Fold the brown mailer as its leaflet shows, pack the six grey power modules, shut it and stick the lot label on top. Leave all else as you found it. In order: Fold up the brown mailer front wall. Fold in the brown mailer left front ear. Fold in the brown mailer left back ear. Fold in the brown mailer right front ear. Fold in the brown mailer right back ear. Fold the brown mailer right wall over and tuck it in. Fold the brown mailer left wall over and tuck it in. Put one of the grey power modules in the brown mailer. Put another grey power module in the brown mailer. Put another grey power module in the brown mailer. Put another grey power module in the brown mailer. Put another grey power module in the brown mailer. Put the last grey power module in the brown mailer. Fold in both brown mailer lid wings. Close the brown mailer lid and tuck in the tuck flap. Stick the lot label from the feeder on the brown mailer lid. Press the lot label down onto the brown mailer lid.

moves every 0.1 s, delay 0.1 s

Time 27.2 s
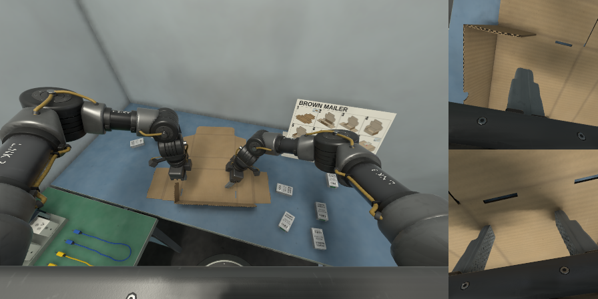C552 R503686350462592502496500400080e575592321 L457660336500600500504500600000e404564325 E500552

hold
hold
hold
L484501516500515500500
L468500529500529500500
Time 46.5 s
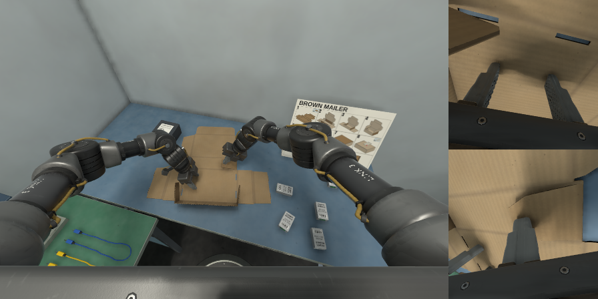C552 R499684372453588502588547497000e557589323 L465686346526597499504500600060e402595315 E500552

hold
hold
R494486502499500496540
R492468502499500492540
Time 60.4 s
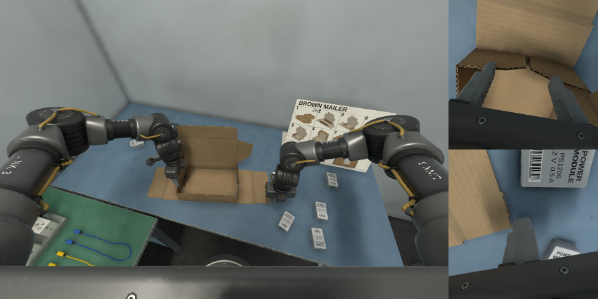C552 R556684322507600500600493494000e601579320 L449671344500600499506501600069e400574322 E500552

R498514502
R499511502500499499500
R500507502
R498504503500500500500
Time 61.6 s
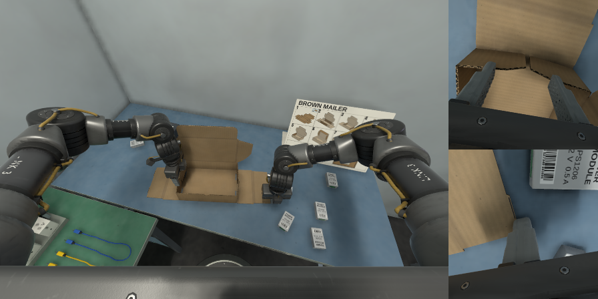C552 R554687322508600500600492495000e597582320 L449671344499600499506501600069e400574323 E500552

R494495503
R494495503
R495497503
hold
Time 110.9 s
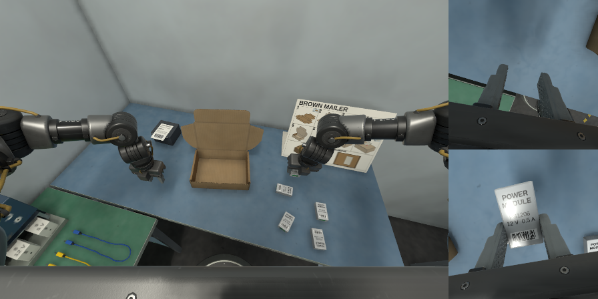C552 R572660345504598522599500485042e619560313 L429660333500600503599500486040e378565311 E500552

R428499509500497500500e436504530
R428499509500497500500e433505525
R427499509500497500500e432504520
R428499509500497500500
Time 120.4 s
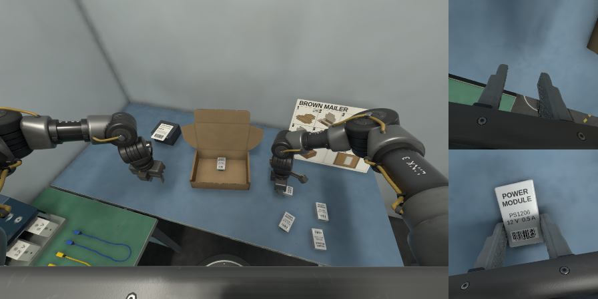C552 R566686336521597493469500405043e592577322 L429660333500600503599500486040e378565310 E500552

hold
R500500500500500500493
R500500500500500500504
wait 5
R495478501 L500500480
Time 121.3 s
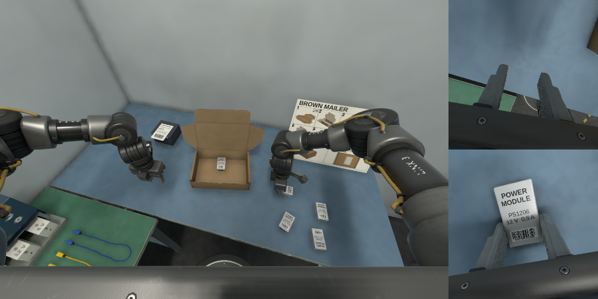C552 R566686336521597493469500405042e592577322 L429660333500600503599500486040e378565310 E500552

R490456503500499501500 L499499464
R483441505500496501500 L499499468
R477445504499489502500e494463509 L499499486
R464459507498474505500e484467510
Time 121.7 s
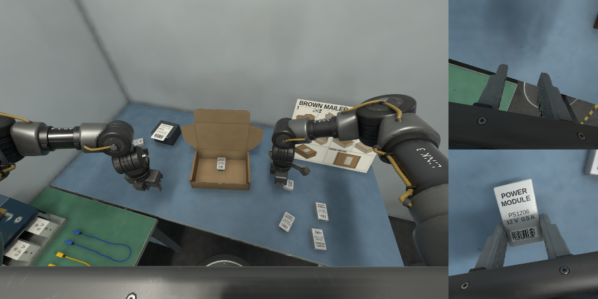C552 R560667337520598495475500403042e593565326 L429660323500600504599500486040e375566308 E500552

R453476509497458508500 L500501501
R446490508497450510500
R444496507498448510500
R442499506499447508500
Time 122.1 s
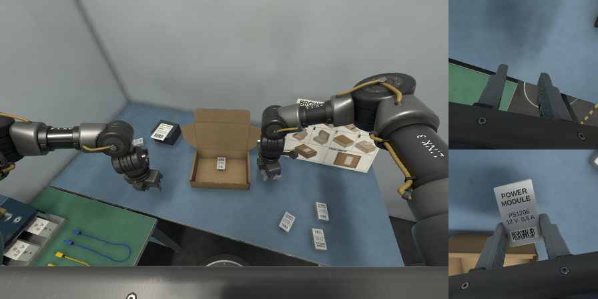C552 R540660340509600500538496408042e583558328 L429659323500600503599500486040e375566307 E500552

R439499506501447506500e455493507
R433499507505448502500
R429499508509450498500
R427498508512453495500
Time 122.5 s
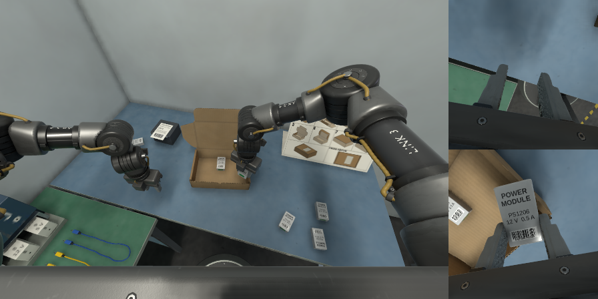C552 R517659343503600507586501449042e568555330 L429659323500600503599500486040e375566308 E500552

R431499507512457495500e436504492
R455499504509473497500e462506493
hold
hold
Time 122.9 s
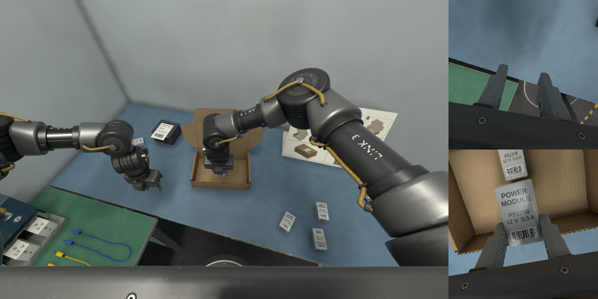C552 R495660345502597522600499496042e544557328 L429659323500600503599500486040e376566308 E500552

hold
R501500500500500500500
hold
R499502499
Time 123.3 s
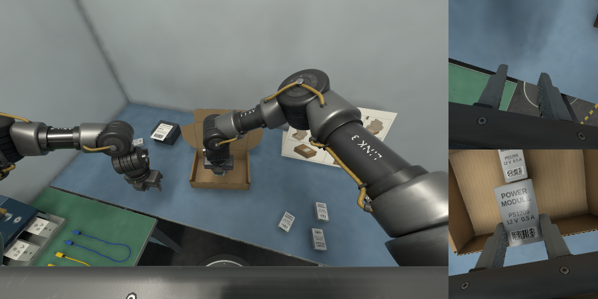C552 R495660345501597522600500496042e544557328 L429659323500600503599500486040e375566308 E500552

R500517498
R501533497e499531496
R501539498e499541494
R501536501
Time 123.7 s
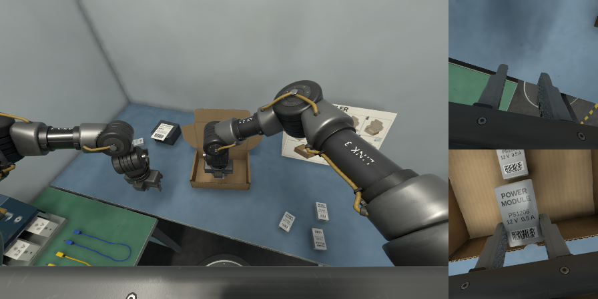C552 R495669344502598522600499496042e543563327 L429660323500600503599500486040e375566308 E500552

R500529503
R500525504e499523494
R500522504e501524494
R501521504
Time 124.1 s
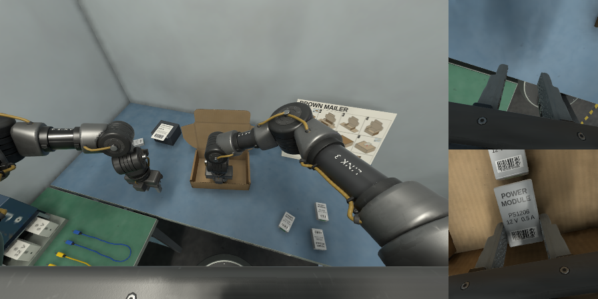C552 R495682346502598522600499496042e543577324 L429660323500600503599500486040e375566308 E500552

R501513503
hold
R500500500
hold
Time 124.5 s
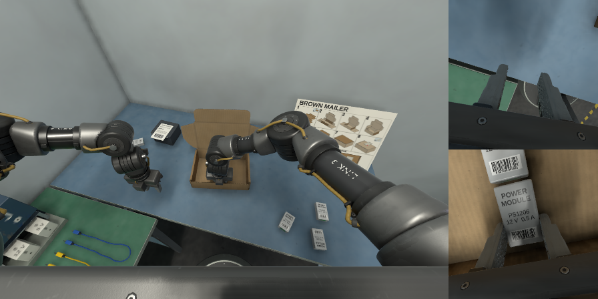C552 R495685347501597522600500495042e543580323 L429659323500600503599500486040e375566308 E500552

hold
R500500500500500500514
R500500500500500500510
hold
hold
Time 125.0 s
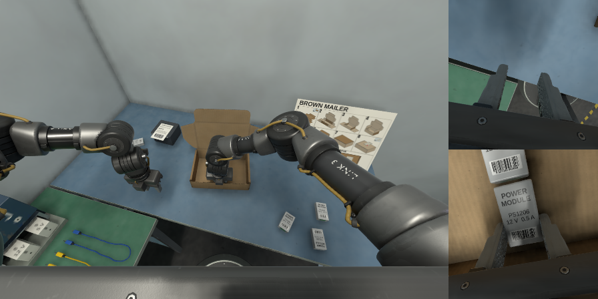C552 R495685347501597522600500495052e542580323 L429659323500600503599500486040e375566308 E500552

hold
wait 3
R500479495500500500519
R500459491
R502443492
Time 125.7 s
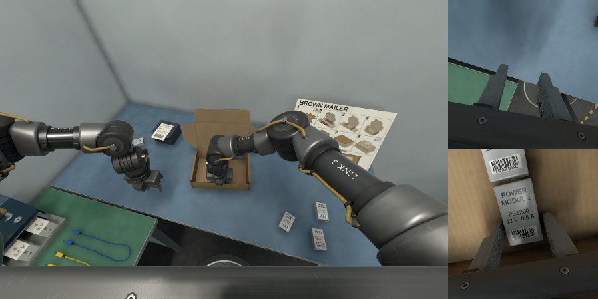C552 R495680345501597522600500495055e545575325 L429659323500600503599500486040e375566308 E500552

R509443492499500500500
R530456489497501500500
R552477483496502500500
R566492479495503500500e562489505
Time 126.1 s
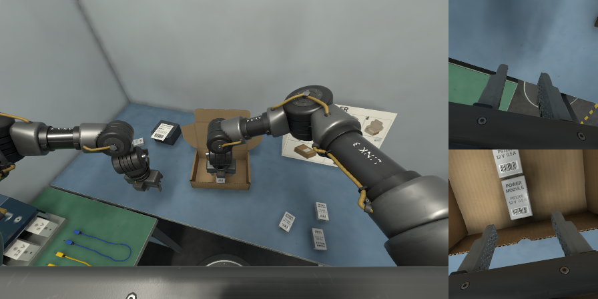C552 R503661341501598521600500495071e559563329 L429660323500600503599500486040e376566308 E500552

R569497479495503500500e564492500
R569499478494503500500e566495495
R568499477494503500500e568496490
R568500477495503500500e568496485
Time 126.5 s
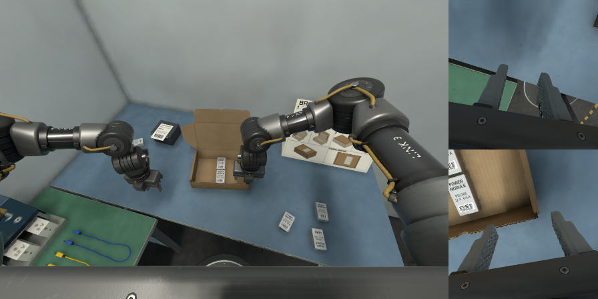C552 R525660334501599515600500491071e577561329 L429660323500600503599500486040e375566308 E500552

R569499478495503500500e568496479
R569500478495503500500e568494474
R569500478495503500500
R567500477495503501500
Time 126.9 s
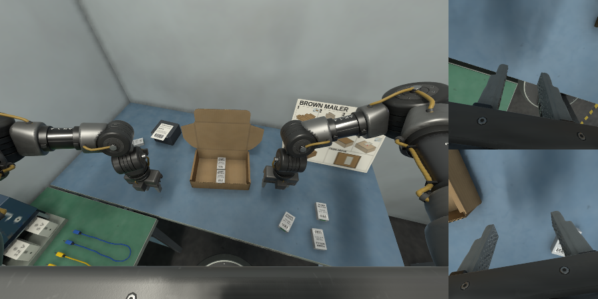C552 R556659324501600508599500487071e611559317 L429659323500600503599500486040e375566308 E500552

R567499477495503501500
R567501477499503500500
R566503475503502499500e555496444
R564508473511501497500
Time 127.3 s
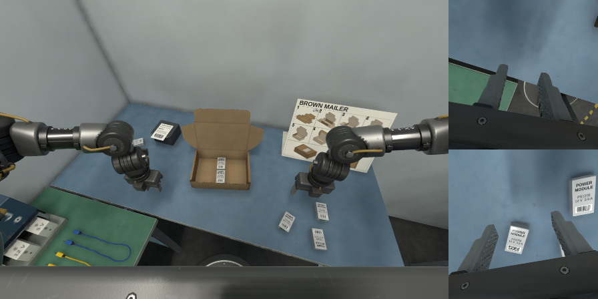C552 R583659315500600505599500483071e636558297 L429660323500600503599500486040e375566308 E500552

R557510474517501497500
R537508481513501497500
R516503491
R501500501502500499500
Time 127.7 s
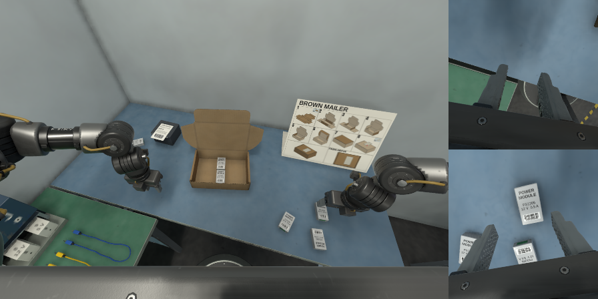C552 R602663307504598521598500482071e649560277 L428659323500600503599500486040e374566309 E500552

hold
hold
hold
R501519495e500514497
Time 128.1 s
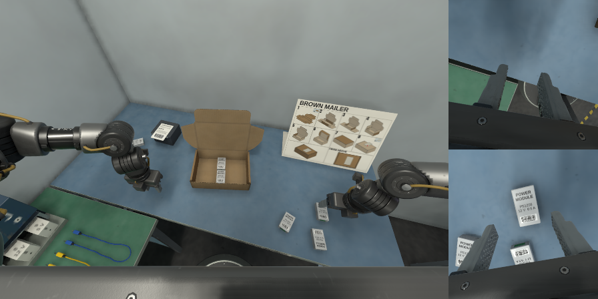C552 R603663306505597522598499482071e650560275 L429660323500600503599500486040e375566307 E500552

R501538493e498525497
R502546494
R502540500
R501534503
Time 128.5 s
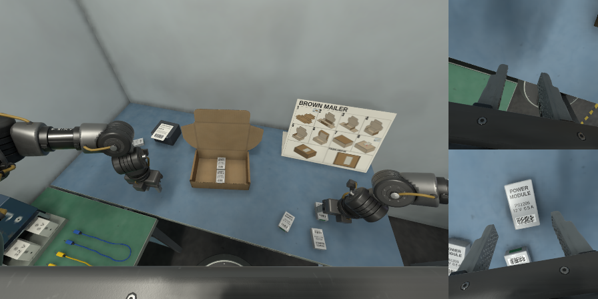C552 R603677305505598522598499482071e648570276 L429660323500600503599500486040e375566308 E500552

R501527504
R500516503
R500506501
hold
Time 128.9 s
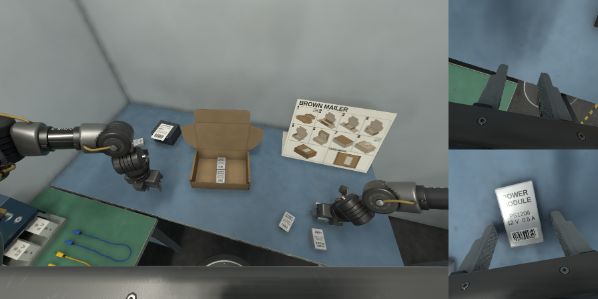C552 R603686306505597522598499482071e646574278 L429660323500600503599500486040e375566308 E500552

hold
R500500499500499500493
hold
hold
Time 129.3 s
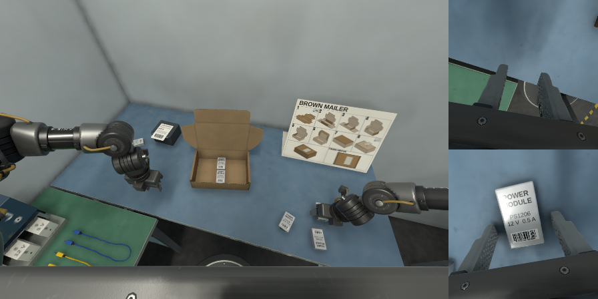C552 R603686306504597522598500482071e646574277 L429660323500600503599500486040e375566308 E500552

R500499500500500500493
hold
R500500500500500500493
R500500500
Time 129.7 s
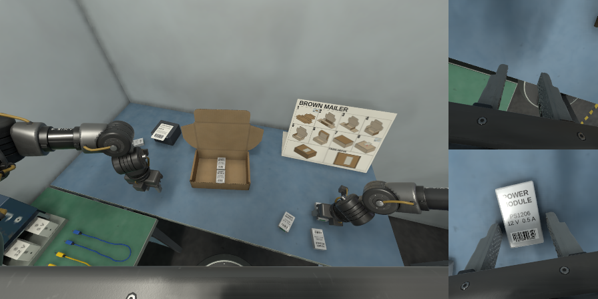C552 R603686306504597522598500483052e646574277 L429660323500600503599500486040e375566308 E500552

R500500500500500500493
hold
R500500500500500500493
hold
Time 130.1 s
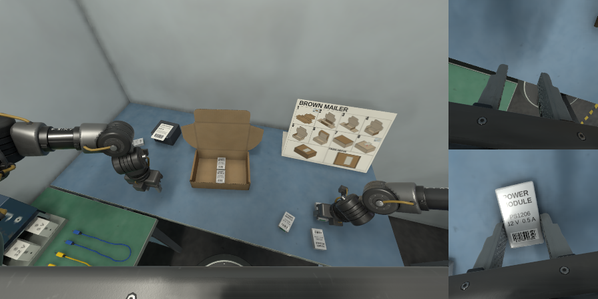C552 R603686306504597522598500483042e646574277 L429660323500600503599500486040e375566308 E500552

hold
hold
R500500500500500500493
R500500500500500500504
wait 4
R499478495
R497456490
R494442490e511469491
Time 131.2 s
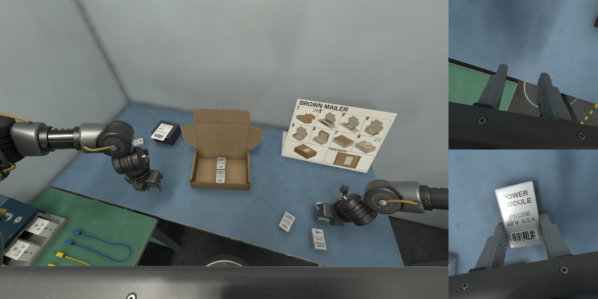C552 R603678304504597522598500483042e649570274 L429660323500600503599500486040e375566307 E500552

R487444493e503472505
R470459508499499500500
R452476524499498500500
R441491536499498499500
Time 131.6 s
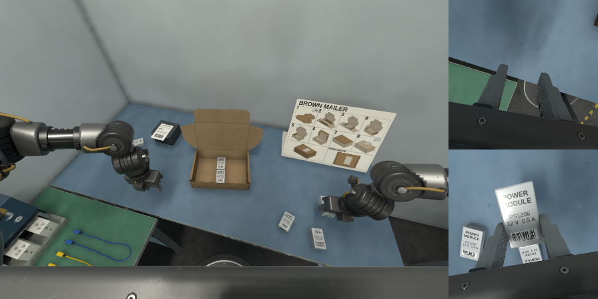C552 R595662305503597522599500483042e648563279 L429659323500600503599500486040e375566309 E500552

R437496539500497499500
R436498539500497500500e433500565
R437498537500497500500e435497554
R438499537501497500500e435497545
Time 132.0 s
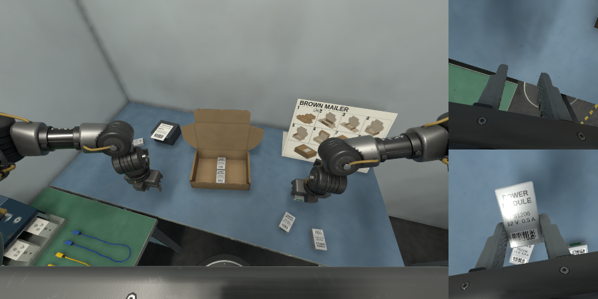C552 R570660320503598522599500487042e625563307 L429660323500600503599500486040e375566307 E500552

R438499537501497500500e438501535
R438499538e440503528
R438499538500498500500e441501523
R439499537500497500500e441501518
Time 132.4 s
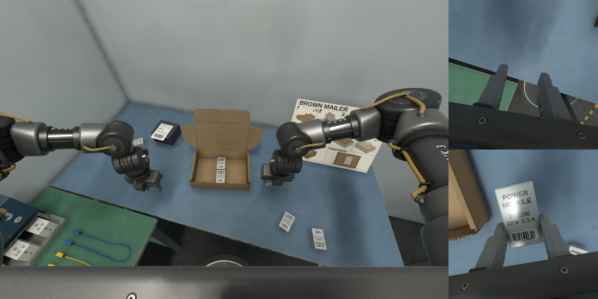C552 R545660335503598522600499490042e599563323 L429660323500600503599500486040e375566308 E500552

R438498537501497501500e441499514
R439499537501497501500
R442499535501497500500
R462499523
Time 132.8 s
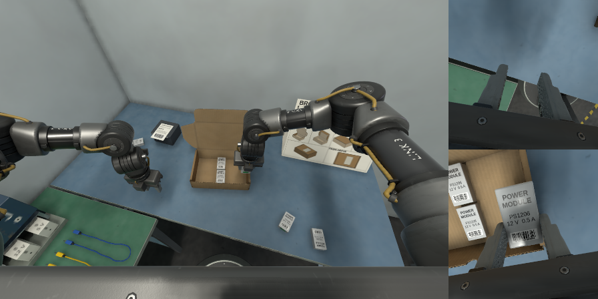C552 R520660350502598522600500494042e575563329 L429659323500600503599500486040e375566308 E500552

hold
hold
hold
R502500500500500501500
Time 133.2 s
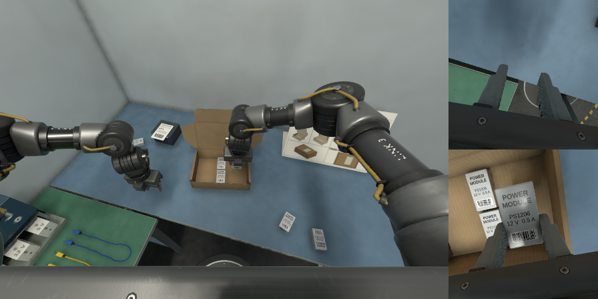C552 R513660354502597522600499495042e565564329 L429659323500600503599500486040e375566308 E500552

hold
hold
R500516510
R502531520
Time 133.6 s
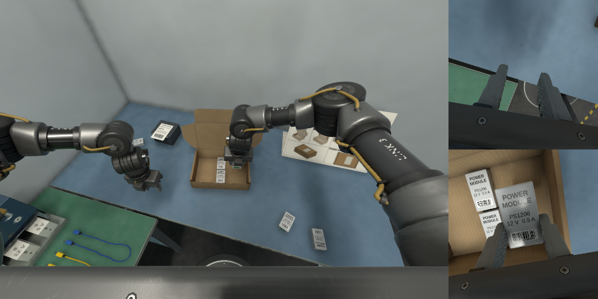C552 R514660355501598522600500496042e566564329 L429660323500600503599500486040e375566308 E500552

R503539522
R501535519
R500531513
R500527509
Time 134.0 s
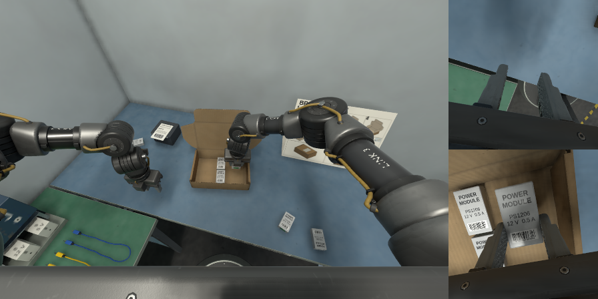C552 R514675363501598522600500495042e561573327 L429659323500600503599500486040e375566307 E500552

R500524505
R501522505
R500514503
R500506501
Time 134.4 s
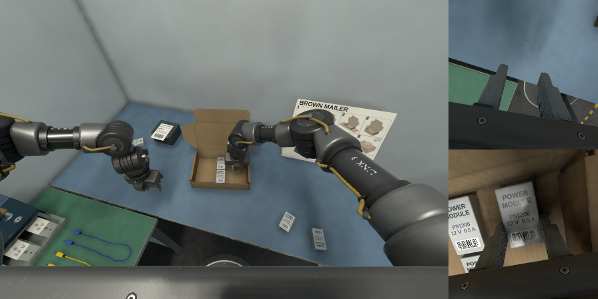C552 R514685365501598522600500495042e557581325 L429659323500600503599500486040e375566308 E500552

hold
hold
R500499500500500500514
R500500500500500500510
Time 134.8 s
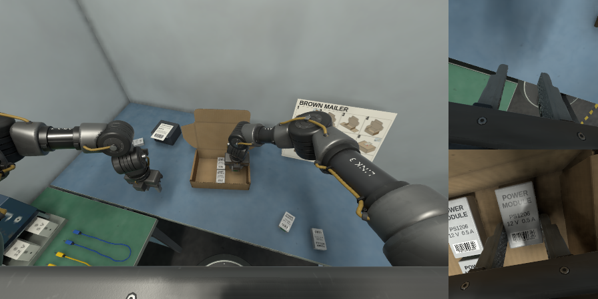C552 R514685365501598522600500496042e557581325 L429659323500600503599500486040e375566308 E500552

hold
R500500500
hold
hold
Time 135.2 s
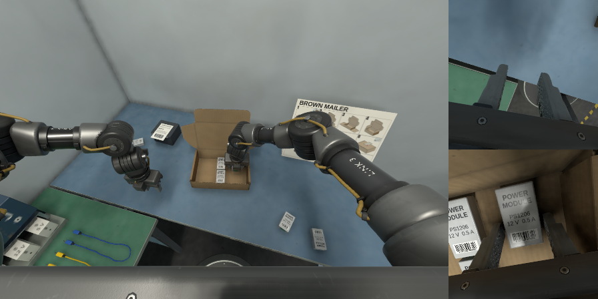C552 R514685366501598522600500496052e557582325 L429659323500600503599500486040e375566308 E500552

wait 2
R500482496 L520494502501500499500e516494513
R500463490 L540487503e534486527
R500451483 L552483504502500499500e546482533
R503453474499499500500 L553483503502500500500e549478532
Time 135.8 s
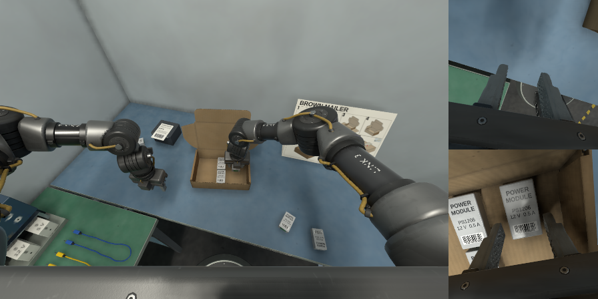C552 R514676363501597522600500496052e563574327 L439657324501600504599499486040e386562316 E500552

R509454467498495499500 L552483503502500500500e551482528
R519459463495490499500 L547484503502500500500e547487522
R533467463492484498500 L529490502e529494512
R545474463490478498500 L513496501e512497505
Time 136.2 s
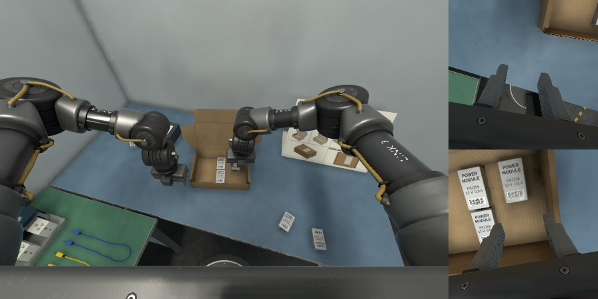C552 R519659350500598519600499505052e575562329 L458650325501600507599500486040e404557325 E500552

R551478464489476498500 Le500499500
R548479466490477498500
R531486477493484498500 L499500500
R513495490
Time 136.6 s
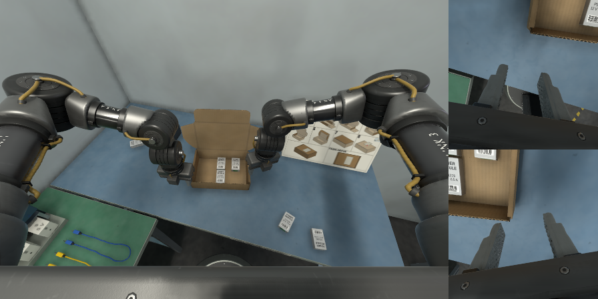C552 R537649337499600507593499535052e593554326 L459650325501600507599500486040e404556325 E500552

hold
hold
hold
hold
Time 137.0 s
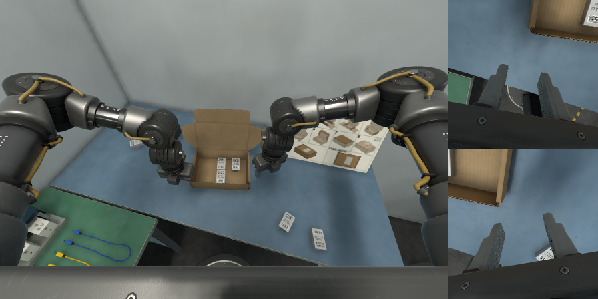C552 R539649336499600505592499538052e594553326 L460650325501600507599500486040e404556325 E500552

hold
R501500499 L502499499
R500500499
hold
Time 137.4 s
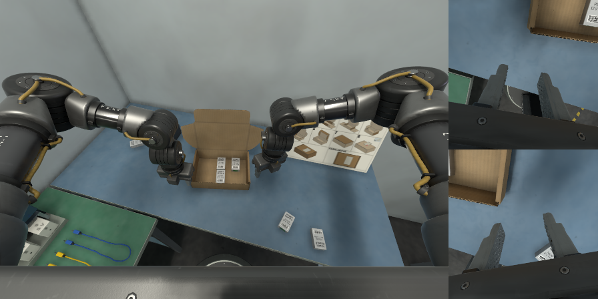C552 R539649336499600505592499538052e594554326 L460650325501600507599500486040e404556325 E500552

hold
B500500498
B498500489
B495500474
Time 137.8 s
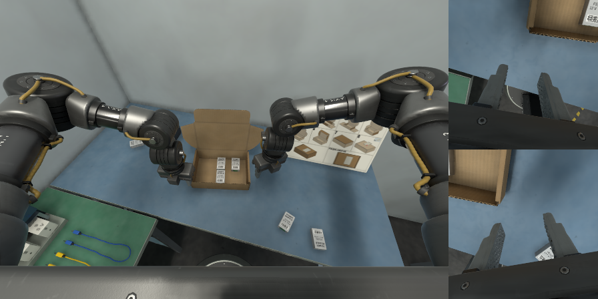C552 R539649335499600505592499538052e593554326 L460650325501600507599500486040e404556325 E500552

R502499499 L502499500 B493500458
B491500445
B489501435
R502500499 L502500500500501500500 B487501429
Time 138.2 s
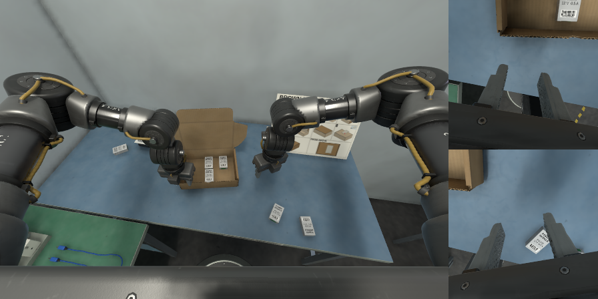C552 R539649335499600504592499538052e594553325 L460650325501600507599500486040e404556325 E500552

R501500499e500498500 B487501425
Re500498500 B487501426
B487501428
B488501435
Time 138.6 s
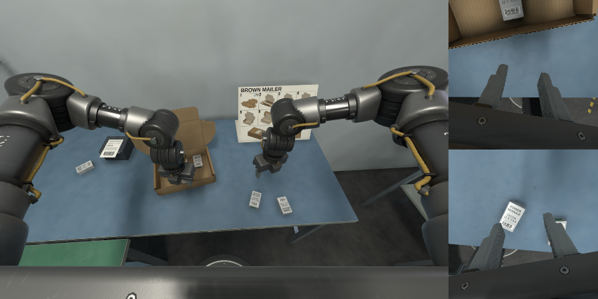C552 R540649335499600505592499538052e591553329 L460650326502600507599499486040e402557324 E500552

B491501446
B493500458
R498500501 L498500500 B495500473
R497500501 B498500488
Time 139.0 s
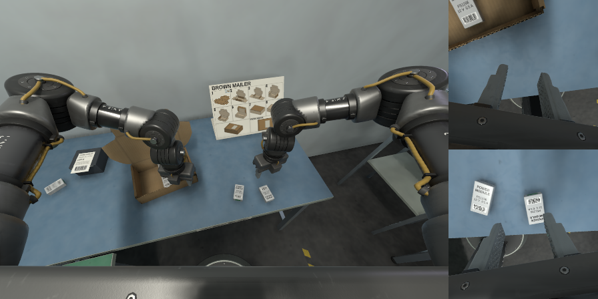C552 R539649335499600505592499538052e593553326 L460650326501600507599500485040e404557326 E500552

R497500501 L497500500500499499500
hold
hold
hold
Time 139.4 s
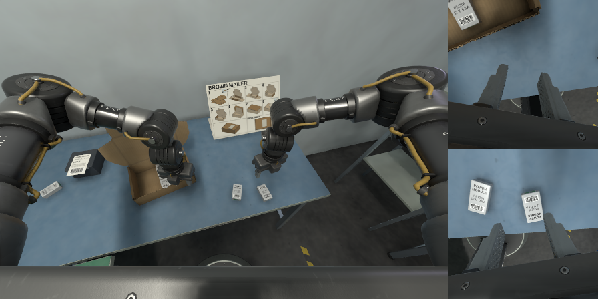C552 R539649335499600505592499538052e594553326 L460650325502600507599499486040e404557325 E500552

hold
hold
hold
hold
